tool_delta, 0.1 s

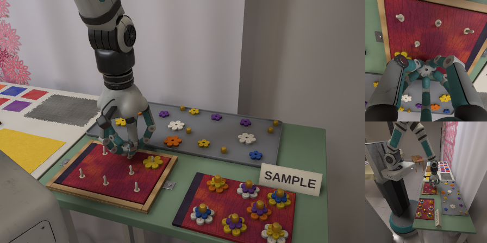R -135 438 610, 0 100 0, -43 0 90, 30, tips 0 -22 145, 23 -8 146, 13 19 145, -14 19 146, -23 -8 145. Base. Camera 491, -2 53 85, 100 3 0

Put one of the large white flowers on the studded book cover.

R500500504500500500497t500500500i497502498m499499499r502497499l503501499 B500500500
